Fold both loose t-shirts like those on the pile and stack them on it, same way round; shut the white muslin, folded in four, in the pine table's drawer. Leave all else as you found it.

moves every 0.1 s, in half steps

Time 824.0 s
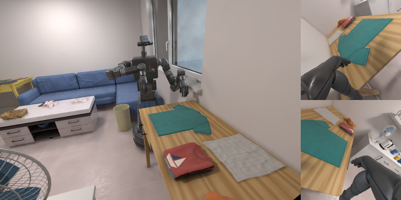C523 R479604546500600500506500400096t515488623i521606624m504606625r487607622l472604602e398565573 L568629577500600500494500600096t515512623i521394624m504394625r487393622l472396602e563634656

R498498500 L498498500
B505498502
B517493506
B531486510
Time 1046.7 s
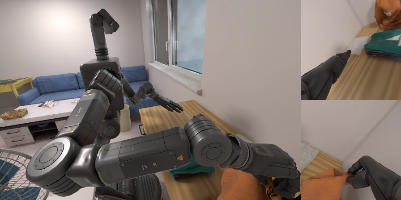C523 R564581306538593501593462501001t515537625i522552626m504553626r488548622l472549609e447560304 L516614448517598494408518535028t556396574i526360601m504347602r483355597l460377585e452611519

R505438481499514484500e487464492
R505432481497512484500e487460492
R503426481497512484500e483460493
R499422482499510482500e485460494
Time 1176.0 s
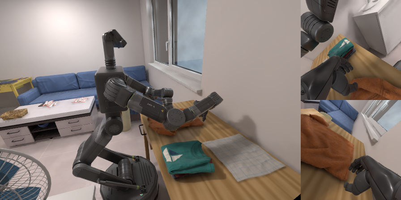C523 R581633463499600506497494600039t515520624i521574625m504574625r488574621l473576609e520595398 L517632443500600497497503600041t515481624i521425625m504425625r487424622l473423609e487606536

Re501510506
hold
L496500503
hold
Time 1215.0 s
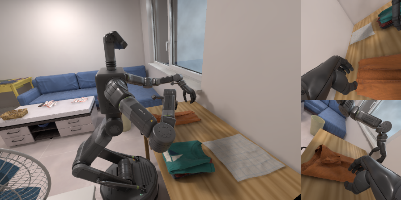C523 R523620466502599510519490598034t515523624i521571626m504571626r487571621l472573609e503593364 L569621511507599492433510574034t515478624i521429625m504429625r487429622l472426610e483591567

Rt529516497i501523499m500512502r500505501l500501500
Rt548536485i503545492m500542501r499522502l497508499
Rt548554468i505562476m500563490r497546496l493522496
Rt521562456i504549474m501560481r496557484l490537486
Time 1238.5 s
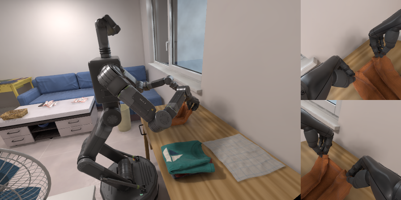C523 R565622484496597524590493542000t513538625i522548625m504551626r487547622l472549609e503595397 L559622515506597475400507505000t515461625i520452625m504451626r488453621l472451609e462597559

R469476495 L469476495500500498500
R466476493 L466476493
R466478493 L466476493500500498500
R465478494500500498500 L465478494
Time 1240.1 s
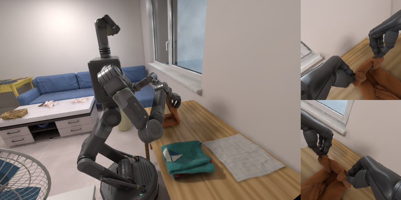C523 R531612477500596526590488542000t513538625i522548625m504551626r487547622l472549609e491600384 L525612509510596475401511505000t515461625i520452625m503451626r488453621l472451609e442603567

R450514490502500498500 L450514490
R452518490 L450516490500500498500
R452520492 L454518491
R456520491500500498500 L454522491500500498500
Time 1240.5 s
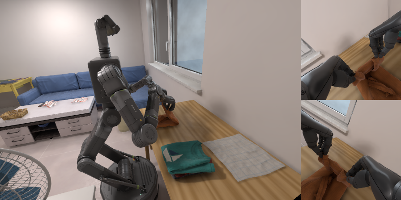C523 R521616476501596527590487542000t513538625i522548625m504551626r487547622l472549609e484602381 L515616507511596475401513505000t515461625i520452625m503451626r488453621l472451609e432605568

R460522492 L458522493e455502509
R460522492 L460522492
R465522494 L464522492
R466522493 L466524493
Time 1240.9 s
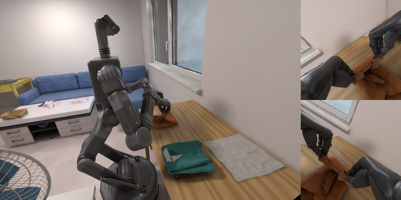C523 R513621474502596527590487542000t513538625i522548625m504551626r487547622l472549609e477604377 L507621505512596475401513505000t515461625i520452625m503451626r488453621l472451609e423606569

R471526495 L471526495
R473526494 L473526494
R475528496e475500484 L475528494
R477530496e477500483 L475528496
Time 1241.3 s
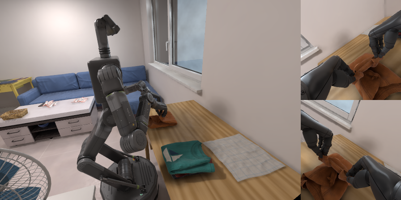C523 R508626473502596527590487542000t513538625i522548625m504551626r487547622l472549609e471605375 L501626504512596475401514505000t515461625i520452625m503451626r488453621l472451609e416606568

R479530495e475500486 L477530496
R479530495500500500500e474502488 L481530497
R483528497e476502488 L483530497
R485528496e478502489 L483530497
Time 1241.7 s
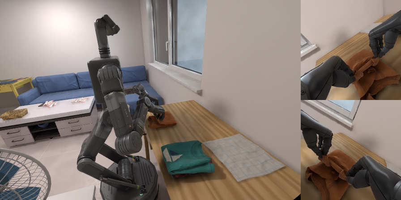C523 R503633472502596527590486542000t513538625i522548625m504551626r487547622l472549609e466605372 L497632503512596475401514505000t515461625i520452625m503451626r488453621l472451609e409605568

R488528498e480502491 L486528498500500498500
R488528498e483500493 L488526498
R489526498500500500500e485500492 L489524498
R491520497 L492522499
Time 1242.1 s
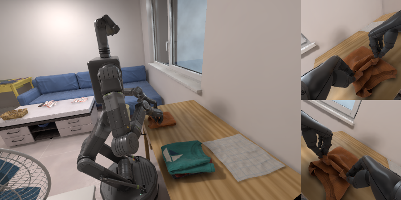C523 R500638471502596527590486542000t513538625i522548625m504551626r487547622l472549609e463606371 L494638503513596475401514505000t515461625i520452625m503451626r488453621l472451609e404605567

R496512499 L496514499
R500504500
L502500500
hold
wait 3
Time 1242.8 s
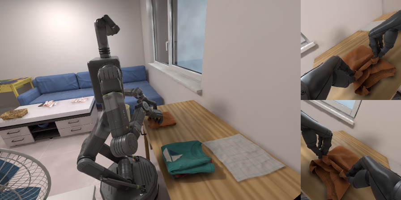C523 R500639471502596527590486542000t513538625i522548625m504551626r487547622l472549609e462606370 L493639503513596475401514505000t515461625i520452625m503451626r488453621l472451609e403605567

R504500501 L506500501
R506500501
hold
L502500500
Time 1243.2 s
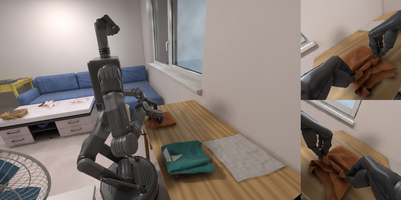C523 R501639471502596527590486542000t513538625i522548625m504551626r487547622l472549609e462606371 L494639503513596475401514505000t515461625i520452625m503451626r488453621l472451609e404605567

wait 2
R498502500500500502500 L500502500501500504500
R496506499499500504500 L496506499
R496506499497500505500 L496506499501500506500
R496504499499500504500 L496504499
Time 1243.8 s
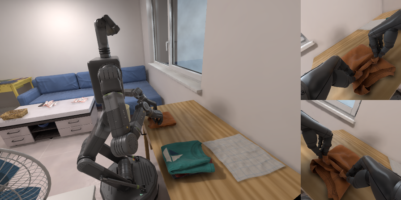C523 R500640471500596526590488542000t513538625i522548625m504551626r487547622l472549609e462606371 L493640502510596475401512505000t515461625i520452625m503451627r488453621l472451609e404605567

hold
L500500500
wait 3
R500498500498500500500 L500500500500500502500
R498498500498500502500t503509497i499499499m500501499r500506501l499505501 L498500500501500504500t501492496i500502499m500500498r499494501l499495501
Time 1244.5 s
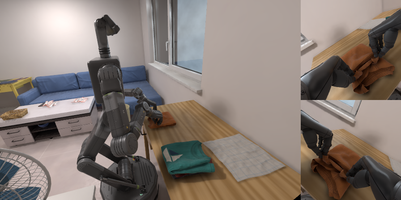C523 R499640471499597526590489542000t513538625i522548625m504551626r487547622l472549609e462606371 L492640502509597476401511505000t515461625i520452625m503451627r488453621l472451609e404605566

R498500500t502495499i500511502m500511500r500513501l498514501 L496498501t500506499i501489501m500491498r499487501l498487501
R498500500498500502500t502485500i500519501m501515500r500522501l499522500 L496498501t500515499i501479501m501481499r499478501l500481501
R494500499498500502500t503484500i500522501m501518500r500516500l501517500 L494500501500500502500t501516500i500479501r500484500l501481499
R492498499498500502500i500517499m500511500r501508499l501509499 L494500499499500504500i500485499m501487500r501492499l502488499
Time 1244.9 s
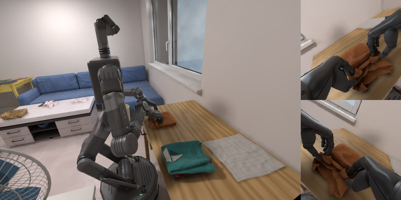C523 R498640471498597525590491542022t515527624i521563627m504565626r487566623l471568610e462606371 L491640502508597476401509505022t515472624i521435626m504435625r487434622l471433610e404605567

R489500498498500502500t500495500i500509499r500506499l502505499 L489500498t500505500m500494500r501495499l501494499
R488500498i500502499 L488500498500500502500t500501500i500498499
R484500499499500504500 L485500496500500502500
R481498497r500501500 L483498495501500504500
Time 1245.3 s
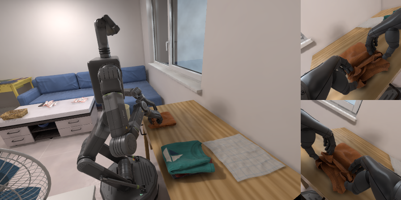C523 R495640470496597524590493542034t515522624i521571625m504571626r487571622l473573609e460606371 L488640502506597475400507505033t515477624i521429625m504429625r488429622l472427609e402605567

R483498497 L483498495
R485500496500500502500 L485498496
R486500498498500502500 L486500498500500502500
R488498498498500502500 L488500498
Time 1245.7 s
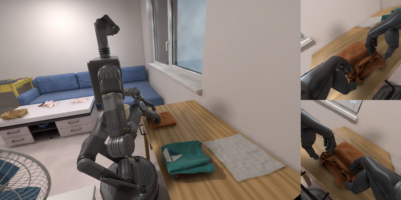C523 R491640470495597524591495542034t515522624i521571625m504571626r487572622l473573609e458606370 L485640501504597476400506505033t515477624i521429625m504429625r488429622l472427609e400604567

R489498498498500502500 L489498498501500504500
R493498497 L494498499
R498494498499500504500 L498494498499500504500
R500490500 L498490500499500504500
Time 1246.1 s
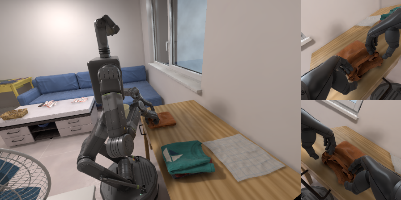C523 R489640469493597523591497542034t515522624i521571625m504571626r487572622l473573609e458606370 L483640501502597476400503505033t515477624i521429625m504429625r488429622l472427609e399604567

R502482500499500504500 L500482502501500504500
R500476498499500504500 L500476502501500504500
R500472498 L500472500501500504500
R502472498498500502500 L502472502
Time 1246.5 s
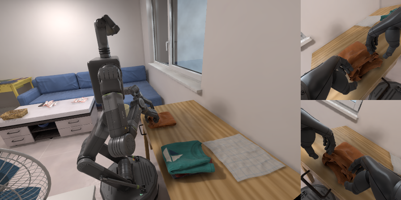C523 R489636469491597522591499542034t515522624i521571625m504571626r487572622l473573609e459607371 L482636501500597476400501505033t515477624i521429625m504429625r488429622l472427609e401604567

R508472499e521500505 L507472505
R516472499498498500500 L511472508500502500500
R526474498498496498500 L520472513502504500500
R538472496 L531472517
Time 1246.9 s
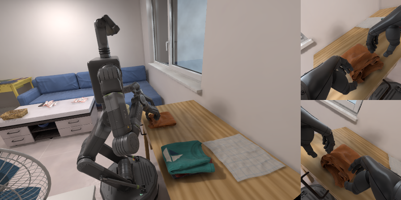C523 R491630468490597521590500543034t515522624i521571625m504571626r487572622l473573609e464606372 L484630502499597476400501506033t515477624i521429625m504429625r488429622l472427609e405604568

R548472496499496496500 L540472522504504497500
R558470497499496494500 L549470525503504495500
R566470495497494494500 L555470530505506495500e552486524
R574468494497494494500 L560468533505506495500
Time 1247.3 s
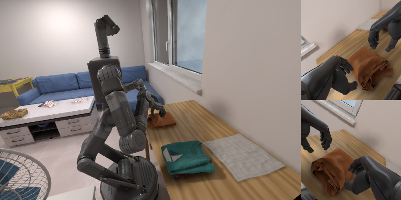C523 R502624468493598520589497546034t515522624i521571625m504571626r487572622l473573609e473604373 L493624507501598479400503509033t515477624i521429625m504429625r488429622l472427609e415603572

R578466495499492492500 L564468534505506493500
R578468495498494490500 L566468534503506493500
R554478495499496494500 L544478523503506495500
L518490509502502498500
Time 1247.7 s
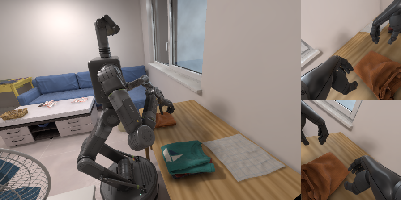C523 R517618467497598518586493550034t515522624i521571625m504571626r487572622l473573609e481599372 L505618514504598482401506514033t515477624i521429625m504429625r488429622l472427609e424600576

hold
hold
hold
hold
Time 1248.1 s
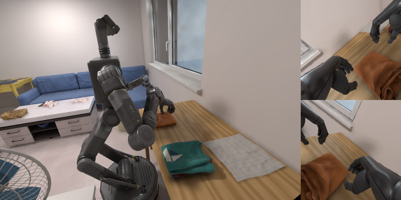C523 R517618466497598518586493550034t515522624i521571625m504571626r487572622l473573609e482599372 L505618514504598482401507514033t515477624i521429625m504429625r488429622l472427609e424600576

R508500509498502498500t500498500i500503500m500503499r500503500l500503500 L503500504500502500500
R513500518498506498500t500492500i500508500m500508499r500508500l500507500 L501498508
R516500524496508499500i500508500m500508500r500508500l500507500 L502498512502504498500
R516500526496508499500l500506500 L502498514502504498500
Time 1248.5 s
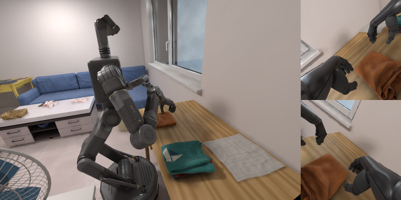C523 R519619469499599517588493547046t515517624i521577625m504577625r487578622l473579609e483601377 L505618515505598482401507515033t515477624i521429625m504429625r488429622l472427609e423599577

R519502527496508499500 L502498514504504497500
R519502529496508499500l500501500 L502498514504504497500
R521504529494508499500 L502498514502506498500
R519506529494508501500 L503498516502506498500
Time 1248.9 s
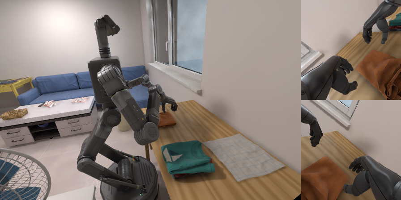C523 R523619475500599513590494542050t515514624i521579625m504579625r487580622l472582609e487604386 L506618518506599484402509519033t515477624i521429625m504429625r488429622l472427609e422596580

R519508531494510501500 L503496518504506497500
R519508531494510501500e519504545 L503496518504506497500
R519508529494510499500 L503496518
R517512530494510501500 L501498518502506498500
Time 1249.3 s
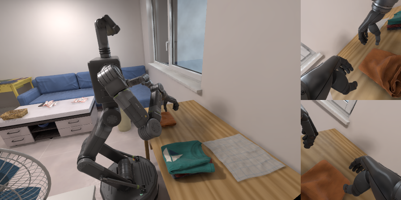C523 R527621481500600509593497536050t515514624i521579625m504579625r487580622l472582609e490605396 L506617522507599486403510522033t515477624i521429625m504429625r488429622l472427609e421593583

R515514528494510501500 L501498520504506497500
R512514526494510501500 L503496520504506497500
R512516524494510501500 L503496520503506495500
R510518525494508503500 L503496520503506495500
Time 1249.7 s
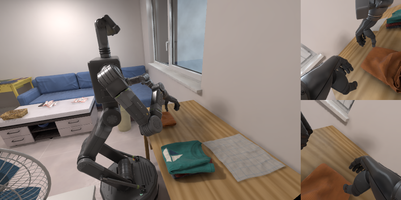C523 R530624487500600504596499529050t515514624i521579625m504579625r487580622l472582609e492606405 L507617527509599487404512527033t515477624i521429625m504429625r488429622l472427609e419590586

R508524523494508503500 L501498518504506497500
R505532521494510503500 L501496518504506497500
R505540519495510505500 L503496518503506495500
R505544515495508505500 L503496518502506498500
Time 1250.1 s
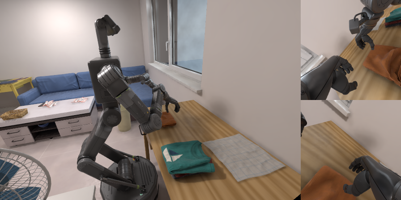C523 R531631492497600500597503523050t515514624i521579625m504579625r487580622l472582609e491607412 L507617531511599489406513531033t515477624i521429625m504429625r488429622l472427609e417586589

R504542510497504505500 L503496518502506498500
R503538506498502502500 L503496518504506497500
R500532502 L503498518503506495500
R500528498 L503498518503506495500
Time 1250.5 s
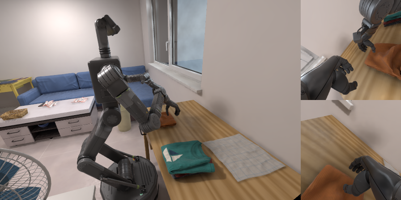C523 R531639494495600498598505521050t515514624i521579625m504579625r487580622l472582609e489608414 L508616535512599491408515536033t515477624i521429625m504429625r488429622l472427609e415582591

R499526496e497502494 L501496516502506498500
R500524498 L500496514502506498500
R500520498 L502496514502506498500
R500518500 L502498514502504498500
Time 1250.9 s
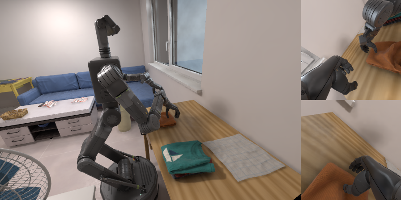C523 R531644493495600498598505521050t515514624i521579625m504579625r487580622l472582609e488608413 L508616538514599491410516540033t515477624i521429625m504429625r488429622l472427609e414578594

R500516498 L502496514502504498500
R500514498 L502498512502504498500
R502510498 L502498510502504498500
R502508498 L501498508502502498500
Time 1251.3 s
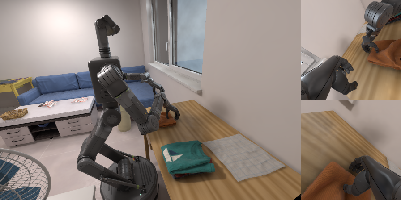C523 R531647493495600498598505521050t515514624i521579625m504579625r487580622l472582609e487609413 L508616541515598492411517542033t515477624i521429625m504429625r488429622l472427609e413575595

R500504498
R500502498
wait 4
L499498496
hold
L499498496
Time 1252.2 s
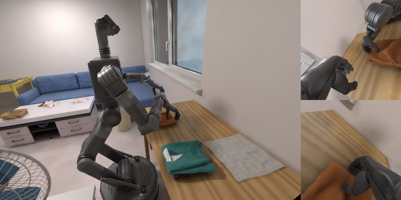C523 R531648493495600498598505521050t515514624i521579625m504579625r487580622l472582609e487609413 L508616542516598492411518543033t515477624i521429625m504429625r488429622l472427609e412575595

hold
hold
hold
hold
hold
hold
hold
hold
hold
Rt501501500
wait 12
Rt500501500
hold
hold
Rt500500501
Rt500500501
Rt500501500
Rt500500499
hold
hold
hold
hold
hold
hold
hold
hold
Rt500500501
hold
hold
